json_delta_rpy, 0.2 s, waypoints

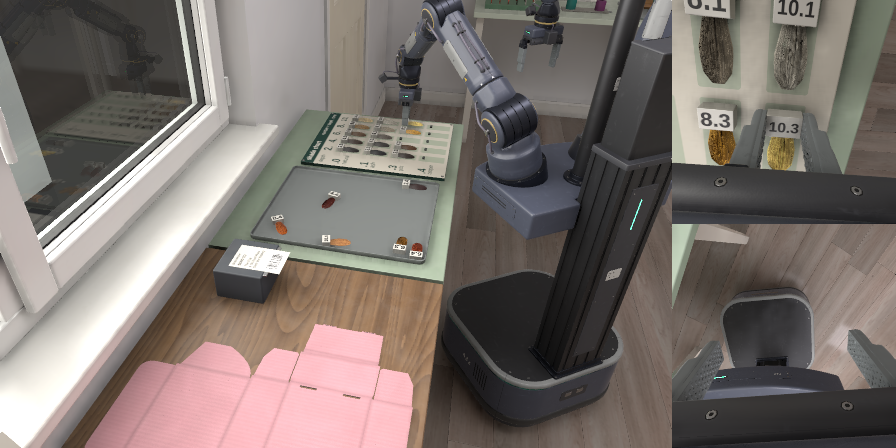R 361 -109 241, 0 0 -100, 0 -100 0, 110. L 553 235 31, 0 0 -100, 83 -56 0, 29. Base. Camera -992 1068 815, 77 -29 -58, -35 -94 0

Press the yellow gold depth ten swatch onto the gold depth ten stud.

{"right": {"position": {"x": -0.2, "y": -0.1, "z": 0.1}, "rotation": {"roll": 0.0, "pitch": 0.1, "yaw": 0.0}}, "left": {"position": {"x": -0.3, "y": -0.4, "z": -8.7}, "grip": 0.18}}
